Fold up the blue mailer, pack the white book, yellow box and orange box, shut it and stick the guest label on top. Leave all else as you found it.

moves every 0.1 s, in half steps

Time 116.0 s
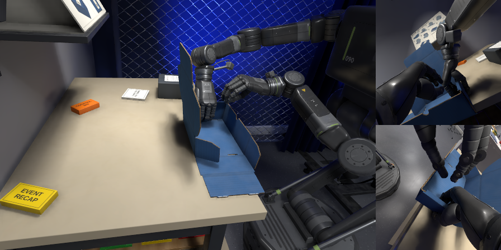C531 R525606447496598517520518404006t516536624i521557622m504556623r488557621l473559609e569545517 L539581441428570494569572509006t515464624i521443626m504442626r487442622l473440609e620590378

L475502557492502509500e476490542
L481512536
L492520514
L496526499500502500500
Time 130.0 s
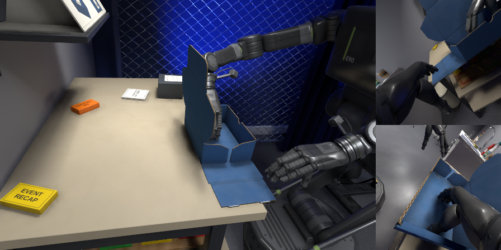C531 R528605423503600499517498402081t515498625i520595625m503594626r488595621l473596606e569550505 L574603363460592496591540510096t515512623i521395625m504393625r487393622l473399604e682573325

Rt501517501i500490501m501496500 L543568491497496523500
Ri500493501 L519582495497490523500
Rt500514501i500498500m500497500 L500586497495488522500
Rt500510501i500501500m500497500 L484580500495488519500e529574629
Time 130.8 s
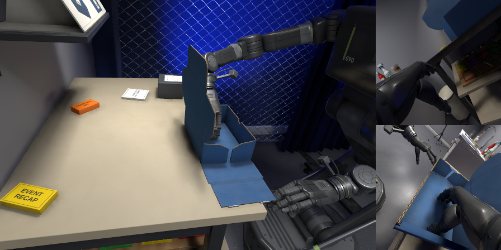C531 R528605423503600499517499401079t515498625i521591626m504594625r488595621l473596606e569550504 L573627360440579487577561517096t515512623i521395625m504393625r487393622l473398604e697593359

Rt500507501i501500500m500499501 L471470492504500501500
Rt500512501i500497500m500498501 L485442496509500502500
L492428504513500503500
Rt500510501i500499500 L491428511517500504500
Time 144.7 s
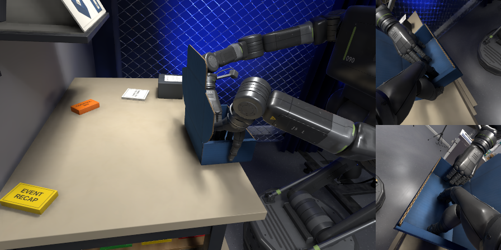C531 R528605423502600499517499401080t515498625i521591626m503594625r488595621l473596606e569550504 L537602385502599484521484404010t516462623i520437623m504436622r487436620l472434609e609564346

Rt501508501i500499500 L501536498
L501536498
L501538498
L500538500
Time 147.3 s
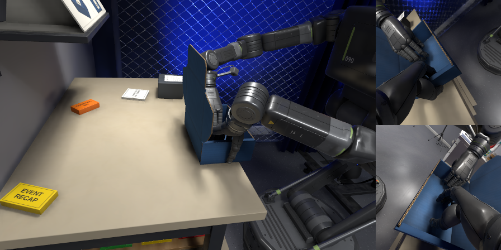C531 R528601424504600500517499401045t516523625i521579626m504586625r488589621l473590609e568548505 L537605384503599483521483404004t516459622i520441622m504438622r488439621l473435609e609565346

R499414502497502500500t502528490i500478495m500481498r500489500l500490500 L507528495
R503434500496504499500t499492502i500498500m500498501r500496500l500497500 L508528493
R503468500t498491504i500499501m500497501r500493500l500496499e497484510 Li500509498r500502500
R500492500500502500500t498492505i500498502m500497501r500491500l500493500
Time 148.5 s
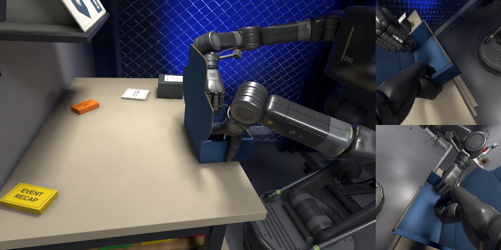C531 R528588423503600498515498401000t515549619i521555624m504559623r488558621l473560609e567542509 L537605385503599484521484404004t516457622i521438623m504437623r488437622l473437609e609565345

R506488499497502500500t500486505i500503502m500503503 L511518493494500498500
R508476499494506501500m500501503 L516530490491500498500
R511470499490516502500t500486504m500499502 L517532488t503474486i499513496r500503499l500499500
R514472496487524503500t500496501i500501500m500501500 L514532489494500495500
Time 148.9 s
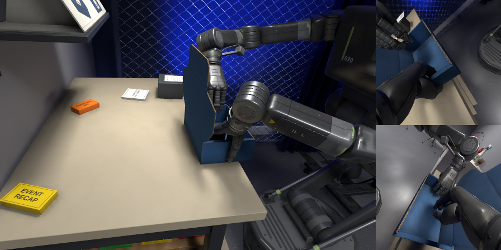C531 R530583423502600493507493401007t514536624i521558626m504560625r488558621l473560609e568542514 L538605384502598482521482404004t515457622i521439623m504438623r488438622l473436609e610565345

R516480493485530503500t500498500i500501499m500497500
R518486491485534503500
R519488489483534505500t501500501i500500499 L509530489
R520486488483534505500
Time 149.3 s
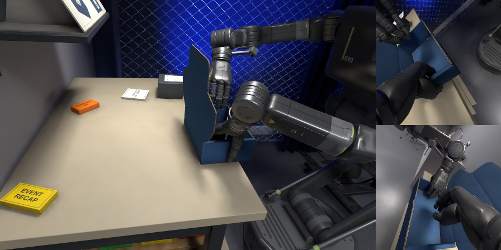C531 R533580422497598483487483402007t514535624i521558625m504558625r488558621l473560609e570543522 L538605384503598482521482404004t515457622i520439623m504438623r487438622l473436609e610565345

R522488489482534503500i500499500
R522488489482534503500e513504531
R523492485483532505500
R523494478484532507500
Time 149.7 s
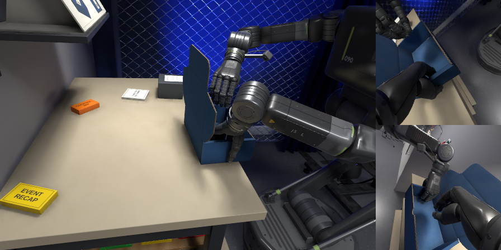C531 R537578419488595473466470411006t515536625i521557625m504557625r488558621l473560609e573544528 L538605384503598482521482404004t515457622i520439623m504438623r487438622l473436609e610565345

R524498473484534510500
R523500472486534511500
R524502470486534511500
R525502469484534513500
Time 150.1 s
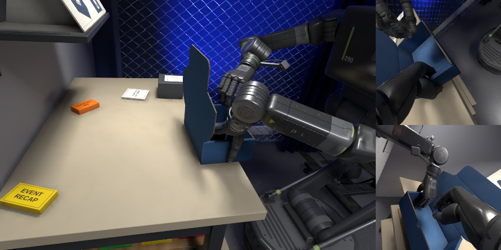C531 R541578414474591467449458425006t515536625i521557625m504557625r488558621l473560609e576556525 L538605384503598482521482404004t515457622i520439623m504438623r487438622l473436609e610565345

R524502468484534513500
R524502468486534514500
R524502468486534514500
R522502466486534514500e530560437
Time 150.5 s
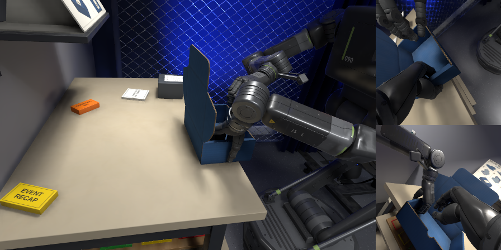C531 R546578408458584465438446444006t515536625i521557625m504557625r488558621l473560609e583572514 L538605384503598482521482404004t515457622i520439623m504438623r487438622l473436609e610565345

R519504461486534514500
R514508454487532516500
R510510446491532518500
R507510441492534519500
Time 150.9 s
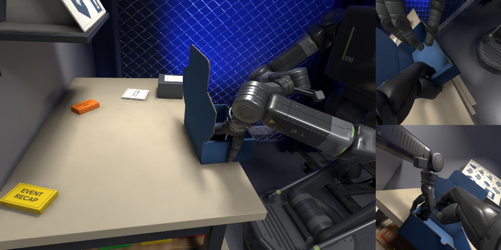C531 R549579399442576469433434464006t515536625i521557625m504557625r488558621l473560609e590582498 L538605384503598482521482404004t515457622i520439623m504438623r487438622l473436609e610565345

R506512438492534519500e533522398
R505512443493530518500e529510410
R502506463496518512500
hold
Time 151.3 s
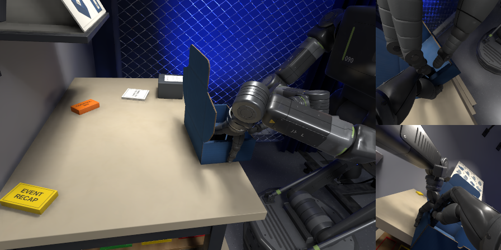C531 R549581388429567479436425481006t515536625i521557625m504557625r488558621l473560609e596585481 L538605384503598483521482404004t515457622i520439623m504437623r487438622l473436609e609565345

hold
hold
hold
hold
R497500497
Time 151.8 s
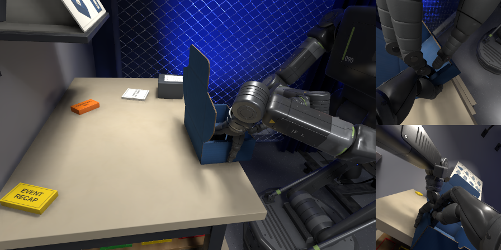C531 R549581389428567479436425481006t515536625i521557625m504557625r488558621l473560609e596585481 L538605384503598483521482404004t515457622i520439623m504437623r487438622l473436609e610565345

hold
hold
R499498504501498498500i500501500
R496492530503488493500t500494500i500506500m500506500r500506500l500506500 L508526491498500499500
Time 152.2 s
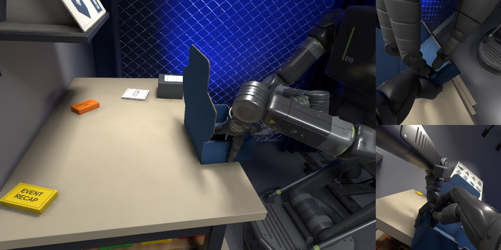C531 R549581389429567478436426480006t515536625i521557625m504557625r488558621l473560609e596585481 L538605384503598483521483404004t515457622i520439623m504437623r487438622l473436609e610565345

R492484561507478485500t500488500i500512500m500512500r500509500l500508500 L508520491503500500500
R491478578507472482500t500484500i500516501m500513500r500515500l499514500e466482606 L506514492504500498500
R493476579508470481500t500482499i500518500m500514500r500517500l500514501e465470610 L505508494506500499500
R494478577509470482500t500482499i500518500m500515500r500514501l499520500e469462609 L504502498506500499500
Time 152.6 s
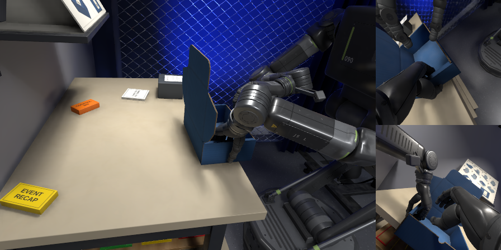C531 R548577404444577470433436463041t515519624i521576626m504573625r488576622l472576610e590582500 L538605384502599488521488403004t515456622i520438624m504437623r487437622l473436609e611565344

R492478576509470482500t500481500i500518500m500517501r500518500l500517499e472454608 L503498500506498502500
R490482576512472482500t500481500i500518500m500519500r500517500l500516496e473442607 L505498504504500501500t504473486i500515495m501505498r501505498l500502500
R481486577515472481500t500485501i500518500m500522500r500520500l501513495e475428604 L507498508
R477488579518472481500t500484498i500513499m500520499r500516500l500512495 L510498510
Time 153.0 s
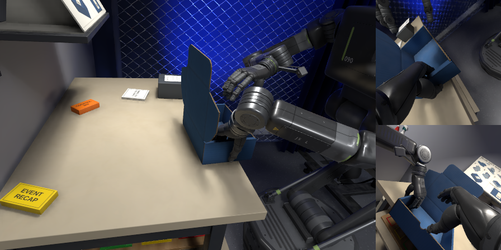C531 R545574419460586468435449444087t515496625i521600626m504597626r488598622l473596606e584571522 L538604385502600491521491403004t516456622i520437624m505437623r488438621l473437609e612566344

R476490578518472481500t500489498l500509496 L508498512
R477488576518472481500i500504498r500507499l499506497 L508498509499502502500
R477490576519472482500 L507498511
R480488579519474482500i500506498 L508500509t502474486i500517494r500503499
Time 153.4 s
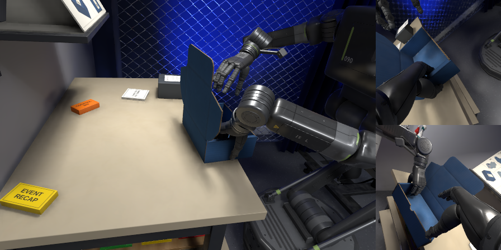C531 R540573436477594474443465426096t515488623i521601626m504606625r488607622l472604602e583553540 L540604387501600491520491402004t517456622i520437624m505437623r488439621l473438609e612567344

R482490580518474481500 L508500509
R485488586519476482500 L508498509498502499500
R488488591520476485500 L508498509
R495490596521476486500 L507498511
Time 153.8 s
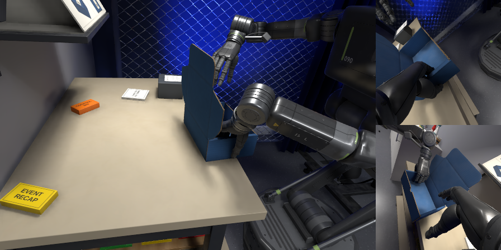C531 R537571454491598485453482413096t515488623i521604625m504606625r488607621l472604602e586541550 L541604389502600490519490402004t517456622i520437624m505437623r488439621l473438609e612567344

R496490600523478488500 L507500511
R498490601522478489500 L507500511499502502500
R499490597520480491500 L508500509
R501494562513486493500 L506500505500502500500
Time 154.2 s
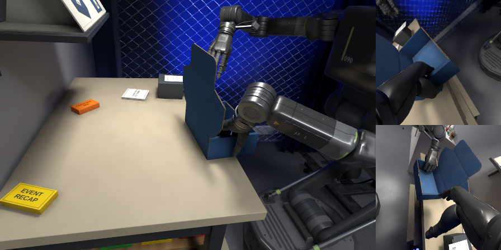C531 R537569475499600499466498406096t515488623i521604625m504606625r488607621l472604602e591536557 L542604391501599490519490402004t517456622i520437624m505437623r488439621l473438609e613568345

hold
R502498501
hold
hold
hold
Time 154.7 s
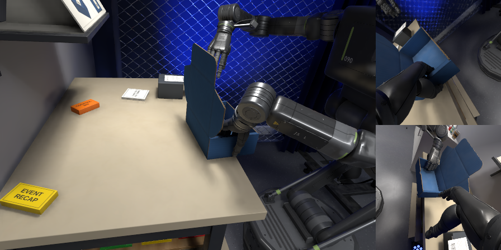C531 R537569476500600500467500406096t515488623i521604625m504606625r488607621l472604602e592535558 L542604391502600490518490402004t517456622i520437624m505437623r488439621l473438609e613568345

hold
R504498498
Lt501474486i500518493r500502500
R504498498
hold
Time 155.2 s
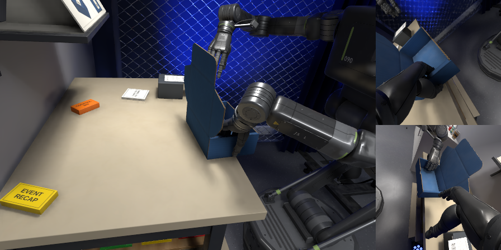C531 R537569476500600500467500406096t515488623i521604625m504606625r488607621l472604602e592535558 L542604391502600490518490402004t516456622i521437624m505437623r488439622l473438609e613568345

hold
hold
Ri500503499
Rt500495499i500508497m500503499r500501500
Rt499487494i500515492m500511494r500507496l500504498
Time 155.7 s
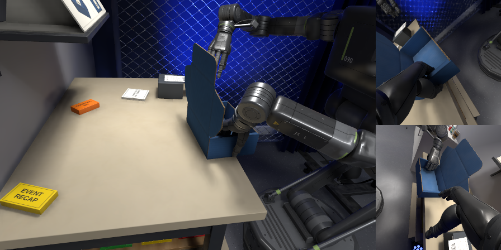C531 R537569476500600500467500406096t515487623i521607624m504607625r488607621l472604602e592535558 L542604391502600490518490402004t516456622i521437624m505437623r488439622l473438609e613568345

Rt499481489i500520487m500519488r500513492l499509493
Rt501482487i500518485m500519486r500516489l498517486
Rt503487489i500512488r500516488l497518483
Rt501494493m500507493
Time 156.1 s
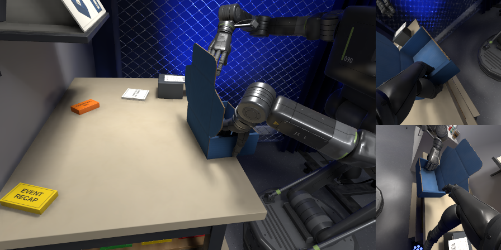C531 R537569476500600500467500406096t516466610i521627609m504627611r487623611l471618591e592535558 L542604391502600490518490402004t516456622i521437624m505437623r488439622l473438609e613568345

Rt501497497r500507494
Rt498499498 Lt500474486r500501500
Rt499500499r500502498l500503497 B502500500
B510500500
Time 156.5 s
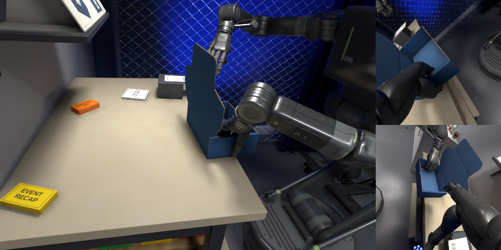C531 R537569476500600500467500406096t515463606i521629607m504630608r487630605l470623586e591535558 L542604391502600490518490402004t516456622i521437624m505437623r488438622l473438609e613568345

B523500500
B536500500
B547500501
Lt501474486r500504499 B553500501
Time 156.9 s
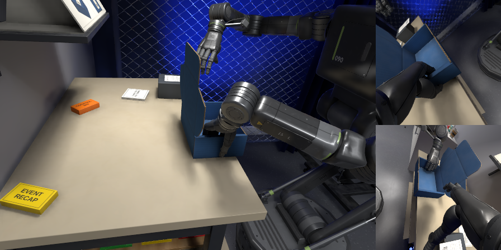C531 R525569474500600500467500406096t515464606i521629607m504630608r487631604l469625583e578535555 L529604389501600490518490402004t515456622i521438624m505437623r487437622l473438609e599568342

B556500501
B554500501
B549501501
B541501501
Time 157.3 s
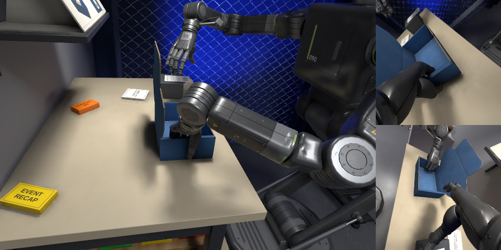C531 R501569469501600500467500406096t515464606i521629607m504630608r487631604l469625583e556535551 L506604384502600490518490402004t515456622i521438624m505437623r487437622l473438609e577568338

L507498498 B530500501
B516500501
hold
hold
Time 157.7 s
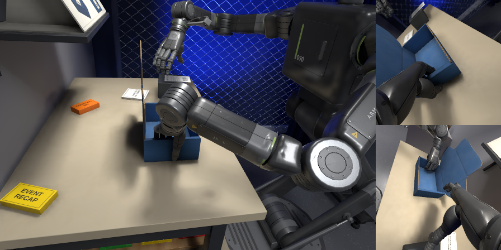C531 R493569467500600500467500405096t515464606i521629607m504630608r487631604l469625583e548535549 L499604382502600490518490402004t515456622i521438624m505437623r487437622l473437609e570568336

hold
hold
L496502499
hold
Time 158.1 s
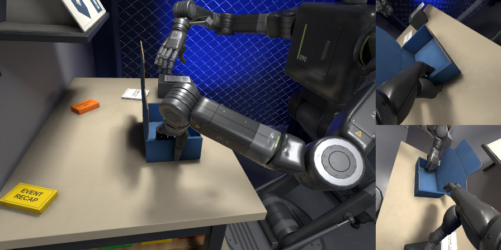C531 R494569467500600500467500405096t515464606i521629607m504630608r487631604l469625583e547535549 L499604382502600490519490402004t515456622i521438624m505437623r487437622l473438609e570568336

hold
hold
R494496511500496500500t500502503i500498503m500497503r500497503l501498502 L503496500t501480490i499513495m500503499r501502499
R485494521500494500500t500508507i500492507m500492507r500492507l502494507 Lt500493498i500505499m500501500r500501500
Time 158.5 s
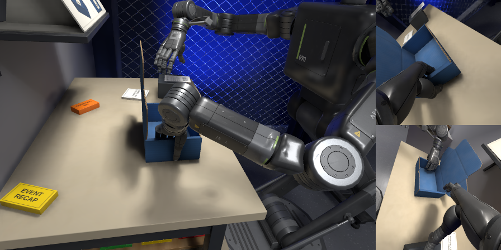C531 R493569468500600500468500405096t515464606i521629607m504630608r487630605l470625584e547535549 L499604382502600490519490402004t515456622i521438624m505437623r487437622l473438609e570568336

R482492529500494500500t500512510i500488510m500489510r500488510l502491510 Lt500501500i500499500m500499500r500499500l500499500
R485492529500492500500i500488509m500488509r500488509 L501496498t500501500m500499500r500499500l500498500
R483492527502492501500t500508505i500494504m500495504r500495504l501497503 Lt500501500i500498500m500498500r500498500l500497500
R483492527502492501500t500503503i500499501m500499500r500496503l500496504 L501490498t500501500i500498500m500497500r500497500l500497500
